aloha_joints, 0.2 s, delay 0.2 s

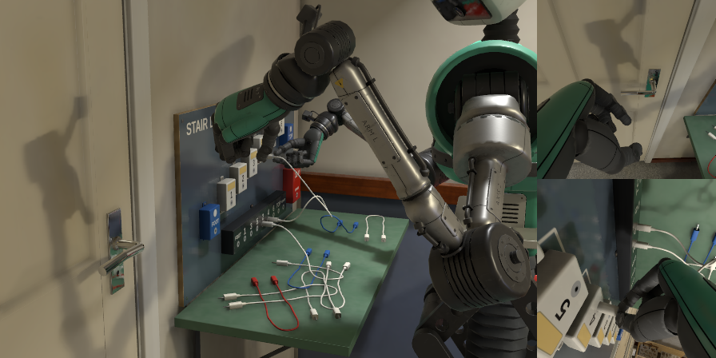R joints 26 26 23 82 65 -98 115, 546 -354 1058, 58 81 -1, -1 -1 -100, 0, tips 13 39 124, 16 55 126, 7 44 67, -10 41 60, -22 40 54. L joints -4 49 58 121 85 -100 33, 335 422 1220, 15 -56 -81, -96 -27 1, 14, tips 15 -26 124, 15 -67 125, 6 -43 74, -10 -41 66, -21 -39 60. Torso joints 356. Base. Camera 17 1242 1389, 32 -92 -23, -94 -33 1
[-0.077, 0.852, 1.007, 2.108, 1.488, -1.754, 0.576, 0.15, 0.015, -0.026, 0.124, 0.015, -0.067, 0.125, 0.006, -0.043, 0.074, -0.010, -0.041, 0.066, -0.021, -0.039, 0.060, 0.450, 0.446, 0.402, 1.436, 1.134, -1.713, 2.002, 0.00, 0.013, 0.039, 0.124, 0.016, 0.055, 0.126, 0.007, 0.044, 0.067, -0.010, 0.041, 0.060, -0.022, 0.040, 0.054, 0.356, 0.000, 0.000, 0.000]

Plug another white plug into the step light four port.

[-0.077, 0.852, 1.007, 2.108, 1.488, -1.754, 0.576, 0.15, 0.014, -0.027, 0.124, 0.015, -0.068, 0.125, 0.006, -0.043, 0.074, -0.010, -0.041, 0.066, -0.021, -0.039, 0.059, 0.428, 0.441, 0.416, 1.462, 1.141, -1.712, 2.004, 0.00, 0.016, 0.050, 0.121, 0.019, 0.042, 0.122, 0.007, 0.044, 0.067, -0.010, 0.042, 0.059, -0.022, 0.041, 0.054, 0.356, 0.000, 0.000, 0.001]
